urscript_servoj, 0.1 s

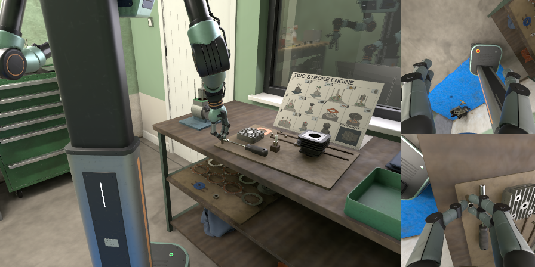R joints -31 17 100 5 -59 51, 282 -358 58, 16 -15 -98, 72 -66 21, 0, tips 0 -9 146, 12 9 147, -12 6 147. L joints -31 11 135 10 -102 98, 277 257 235, 0 -1 -100, 0 -100 1, 126, tips 0 75 145, 12 -74 147, -12 -74 147. Torso joints 942. Base. Camera -808 -372 540, 91 9 -40, 9 -100 -2
servoj([-0.5414, 0.2907, 1.7388, 0.0834, -1.0242, 0.8844]) # right
rq_move(255) # right
set_thumb([0.000, -0.009, 0.146]) # right
set_index([0.012, 0.009, 0.147]) # right
set_middle([-0.012, 0.006, 0.147]) # right
servoj([-0.5356, 0.1870, 2.3568, 0.1685, -1.7853, 1.7099]) # left
rq_move(0) # left
set_thumb([0.000, 0.075, 0.145]) # left
set_index([0.012, -0.074, 0.147]) # left
set_middle([-0.012, -0.074, 0.147]) # left
set_torso([0.942])
set_base([0.000, 0.000, 0.0000])

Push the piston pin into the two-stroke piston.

servoj([-0.5674, 0.3428, 1.8089, 0.1464, -1.0496, 0.9352]) # right
set_thumb([0.000, -0.005, 0.144]) # right
set_index([0.012, 0.005, 0.146]) # right
set_middle([-0.012, 0.004, 0.146]) # right
servoj([-0.5359, 0.1855, 2.3576, 0.1671, -1.7858, 1.7086]) # left
set_base([0.000, 0.000, 0.0003])
